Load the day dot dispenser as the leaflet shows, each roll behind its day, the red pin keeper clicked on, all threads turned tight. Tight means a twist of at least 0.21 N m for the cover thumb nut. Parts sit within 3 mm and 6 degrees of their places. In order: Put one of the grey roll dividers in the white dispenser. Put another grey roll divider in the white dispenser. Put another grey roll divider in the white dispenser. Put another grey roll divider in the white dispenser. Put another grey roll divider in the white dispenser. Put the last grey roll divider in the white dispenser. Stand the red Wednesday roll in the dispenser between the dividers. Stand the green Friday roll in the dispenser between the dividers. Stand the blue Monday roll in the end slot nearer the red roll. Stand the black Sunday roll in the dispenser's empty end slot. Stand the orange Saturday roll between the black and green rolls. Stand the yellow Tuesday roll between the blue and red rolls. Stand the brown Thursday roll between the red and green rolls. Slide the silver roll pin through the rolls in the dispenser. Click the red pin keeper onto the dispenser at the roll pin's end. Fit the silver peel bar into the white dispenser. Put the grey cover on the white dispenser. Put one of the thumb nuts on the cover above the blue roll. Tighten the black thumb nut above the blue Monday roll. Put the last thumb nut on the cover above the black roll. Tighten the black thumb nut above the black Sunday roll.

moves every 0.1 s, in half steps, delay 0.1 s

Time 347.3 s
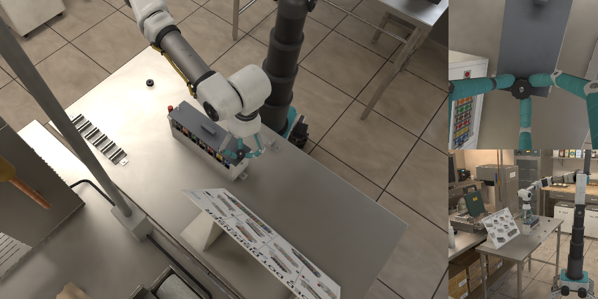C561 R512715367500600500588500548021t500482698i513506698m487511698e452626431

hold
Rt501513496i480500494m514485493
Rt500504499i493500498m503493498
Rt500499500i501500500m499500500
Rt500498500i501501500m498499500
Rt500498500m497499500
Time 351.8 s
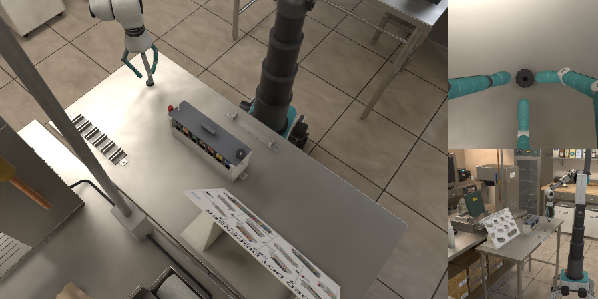C561 R433735455500600500600500493036t500476699i521512699m479512700e416614527

R506528501
R508534500500502500500
R508534500e498510480
R504528501
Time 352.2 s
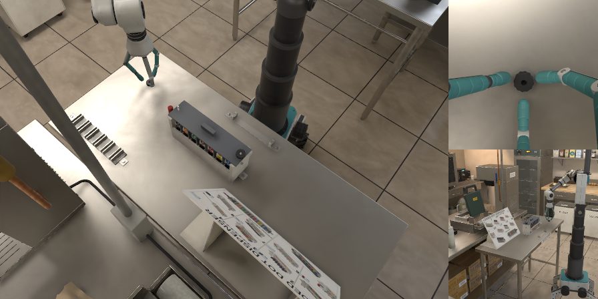C561 R434741455500600500600500492036t500476699i521512699m479512700e416616524

R502522500
R502514502
hold
hold
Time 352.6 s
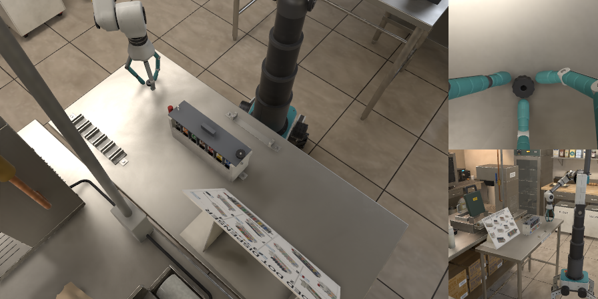C561 R434744455500600500600500492036t500476699i521512699m479512700e415617522

hold
Rt500504500i496498500m505497500
hold
Rt500504500i496498500
Rt500504500i496497500m504498500
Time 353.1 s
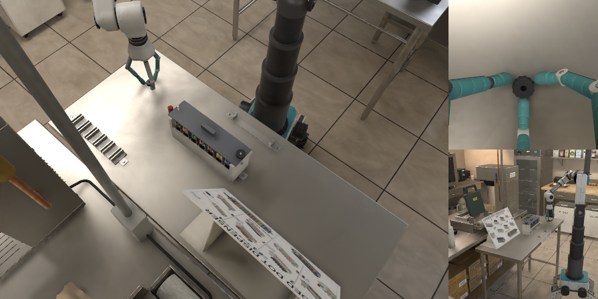C561 R434744455500600500600500492028t500479699i518510699m483510700e415617522

Rt500504500i496498500m503498500
Rt500502500i497498499m503498499
Rt500505498i492495497m508495497
Rt500507497i490494496m511494496
hold
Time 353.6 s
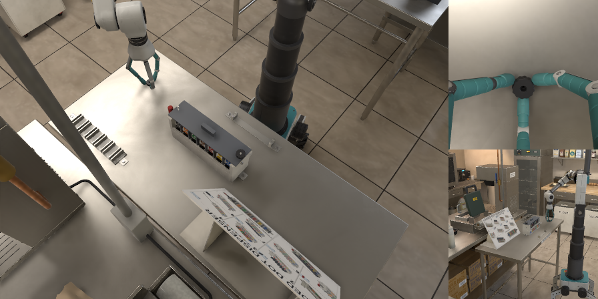C561 R434744455500600500600500492023t500482699i516509699m485509699e415617522

hold
hold
R504462499500498500500
R506426499500494500500
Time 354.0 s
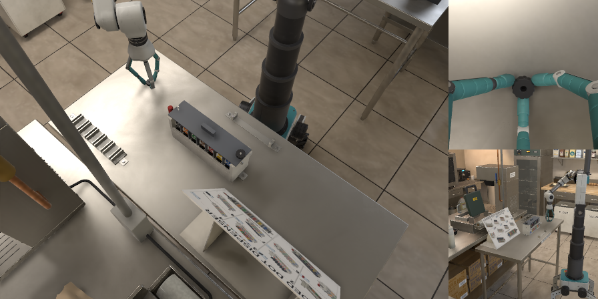C561 R434744455500600500600500492023t500482699i516509699m485509699e416616523

R510392492500476500500
R517386486500454500500
R521406475500426500500
R525436468502406500500
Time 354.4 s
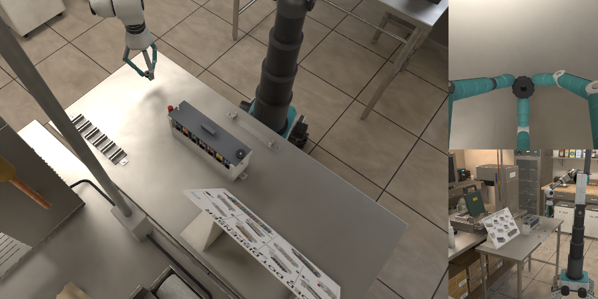C561 R435727453500600500600500509023t500482699i516509699m485509699e416611529

R529462463502394500500
R530476460500388500500
R530482462500386500500e494500462
R530484462500386500500
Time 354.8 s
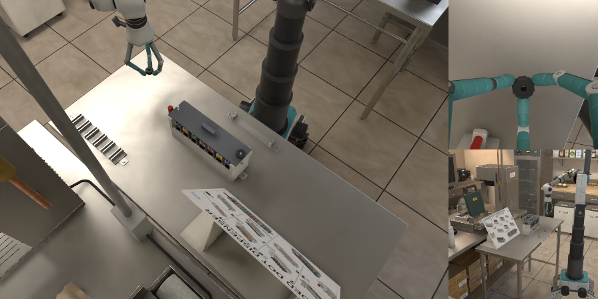C561 R440720446500600500574500567023t500482699i516509699m485509699e415612523

R528484461500386500500
R528486461500386500500
R530484460500386500500
R530484462500386500500
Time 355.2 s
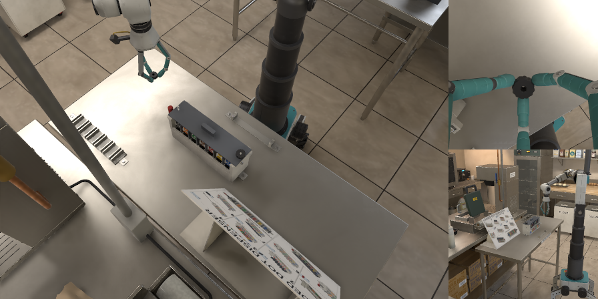C561 R444718439500600500514500599023t500482699i516509699m485509699e414613515

R530484462500386500500
R530486462500386500500i491493496e499498457
R529484463500386500500e499496459
R530484460500386500500e499496459
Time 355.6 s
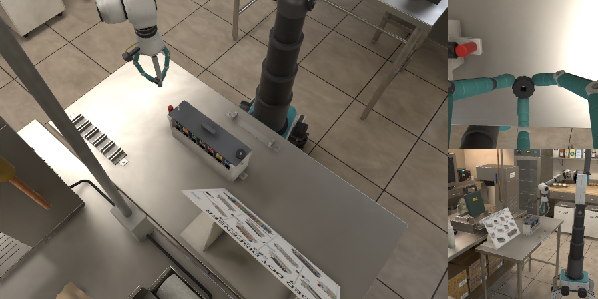C561 R449716432500600501448500585023t500482699i516509699m485508699e414613506

R530484462500386500500e501496459
R530484462500384500500m507496497
R529484463500384500500
R529486463500386500500
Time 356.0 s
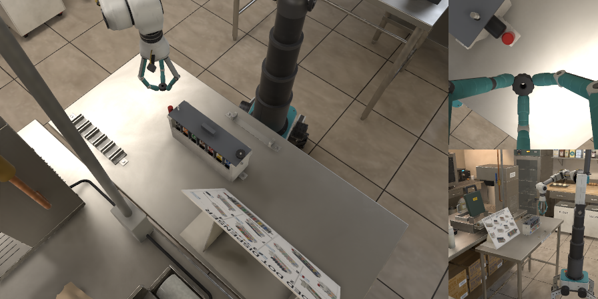C561 R453713425500600500405500531022t500481699i516510699m487508699e414613498

R529486463500386500500
R530486462500386500500i491492496m505496498e505492458
R530484460500386498500
R530484460500386500500
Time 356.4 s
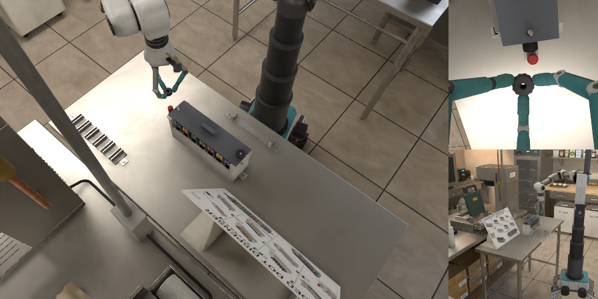C561 R458711419500600500407500463022t500481699i516509699m487507698e415612489

R530484460500386500500
R530484462500386500500
R529484465500388500500i492491497m506497498
R527486467500396500500e510490463
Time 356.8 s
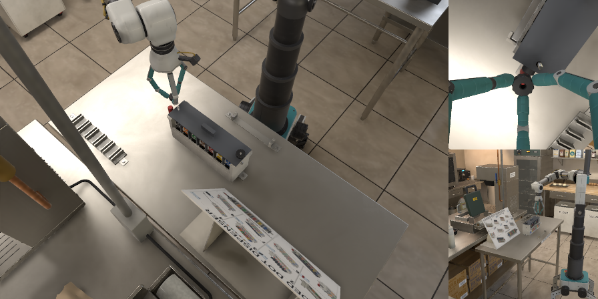C561 R463709411500600500452500412022t500481699i516509699m487507698e416611481

R521496475500420500500
R514506482500448500500
R508508492500474500500
Rm504496498
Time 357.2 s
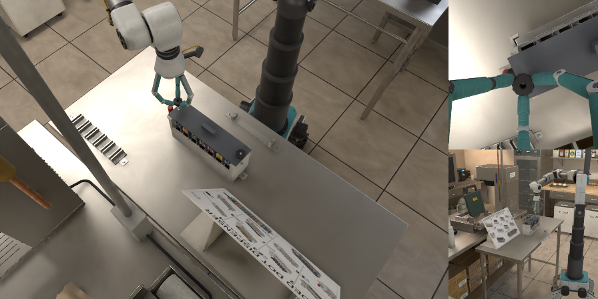C561 R465709407500600500495500400022t500481699i517509699m487508698e418611476

R504500501
hold
Ri490491496m504497499
hold
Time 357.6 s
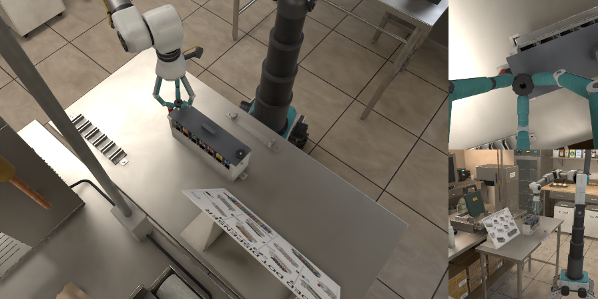C561 R466709407500600500498500400022t500481699i516509699m487507698e418611476

R503504503
R503508503
R503514503
R502514502
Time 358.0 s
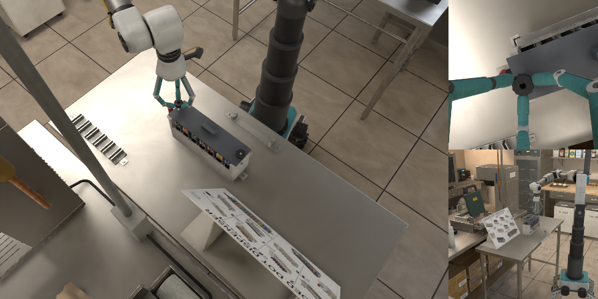C561 R466710407500600500498500400022t500481699i516509699m487507698e418611476

R502514502i492491497m503498499
hold
hold
Rt501509498m502498500
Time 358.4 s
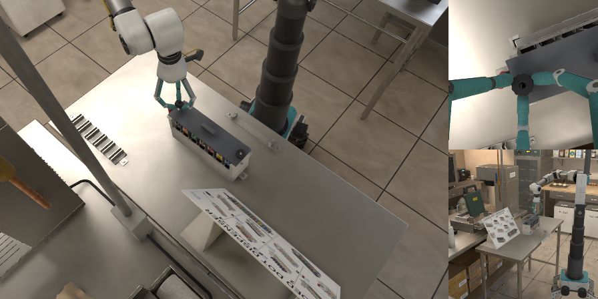C561 R466712407500600500498500400022t500481699i517508699m488507698e418612476

Rt501508498i492493497m501499500
R503500503i491492496m502498499
R502504502i491491497
R502510502500506500500
